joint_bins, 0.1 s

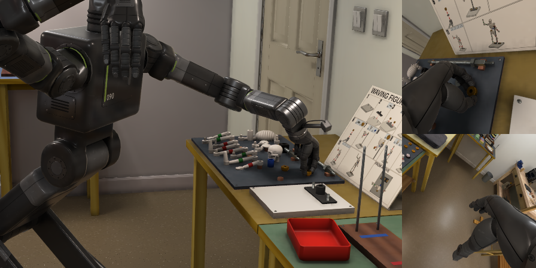R joints 157 67 -114 101 -101 115 -103, 407 -458 429, 0 0 -100, 50 -86 0, 96, tips 15 -12 123, 21 106 124, 4 106 125, -13 107 122, -28 104 102. L joints 61 41 -61 86 31 -108 112, 542 355 21, 0 0 -100, -17 -99 0, 18, tips 15 -31 124, 24 -64 125, 6 -63 125, -10 -41 58, -21 -40 53. Torso joints 227. Base. Camera 1025 -1500 617, -40 88 -25, 91 42 3

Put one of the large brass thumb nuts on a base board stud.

127 128 128 128 128 128 128 255 128 128 128 128 128 128 128 128 128 128 128 128 128 128 128 134 120 127 119 132 122 136 8 128 128 128 128 128 128 128 128 128 128 127 127 128 127 127 129 128 128 128
